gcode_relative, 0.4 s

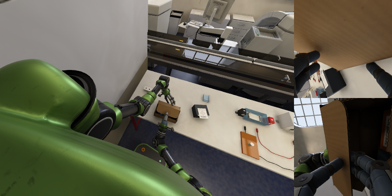R 451 57 156, 98 18 -12, -12 -2 -99, 0, tips 0 -7 142, 12 10 147, -12 10 147. L 586 74 115, -37 -72 -59, 34 48 -80, 80, tips 0 50 146, 12 -48 147, -12 -48 147. Base. Camera 93 36 931, 45 27 -85, 52 -86 0

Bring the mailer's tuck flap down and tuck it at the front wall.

T1 G91 G1 X-7.7 Y-3.4 Z-13.6 A-3.2 B15.3 C4.7 S31.1
T1 M100 (thumb) 0.0 -20.0 2.3
T1 M100 (index) 0.0 18.4 -0.6
T1 M100 (middle) 0.0 17.9 -0.4
T2 G91 G1 X-2.7 Y-0.5 Z-0.6 A0.1 B-2.2 C0.3 S77.7
T2 M100 (thumb) 0.0 -1.1 0.2
